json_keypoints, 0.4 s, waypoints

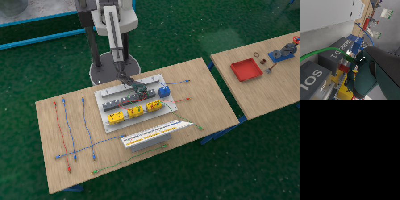R 708 58 887, 90 9 -44, -12 99 -5, 0, tips 16 40 103, 19 58 104, 7 32 72, -8 29 65, -17 31 57. Base. Camera 1343 -265 2276, -37 23 -90, 36 93 9
{"arm": {"points": [600.4, 47.8, 939.5, 709.1, 48.5, 887.6, 706.6, 68.3, 886.6], "thumb": [16.2, 39.7, 102.9], "index": [18.9, 58.3, 103.7], "middle": [6.6, 31.7, 71.5], "ring": [-8.2, 28.6, 65.5], "little": [-16.9, 30.8, 57.0]}, "base": [0.0, 0.0, 0.000]}

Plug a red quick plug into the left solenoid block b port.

{"arm": {"points": [601.6, 47.6, 943.2, 710.3, 48.0, 891.4, 707.8, 68.1, 890.3], "thumb": [18.3, 47.7, 98.9], "index": [20.9, 49.3, 98.7], "middle": [6.6, 32.5, 70.4], "ring": [-8.3, 28.7, 63.3], "little": [-16.0, 30.8, 56.8]}, "base": [-0.1, 0.1, 0.000]}
